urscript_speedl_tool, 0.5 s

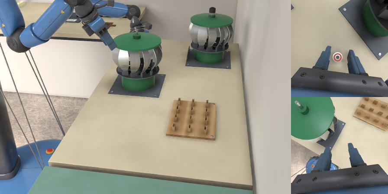R -140 491 1262, 45 86 23, 45 0 -89, 46. L -12 708 1628, 25 87 -43, -85 -1 -52, 46. Base. Camera 750, -1 50 87, 100 1 0

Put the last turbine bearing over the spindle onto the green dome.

speedl(in_tool([0.000, 0.000, 0.000, 0.00, 0.00, 0.00]), a=5) # right
rq_move(130) # right
speedl(in_tool([-0.030, -0.001, 0.036, 0.00, 0.00, 0.00]), a=5) # left
rq_move(131) # left
set_base([0.000, 0.000, 0.000])
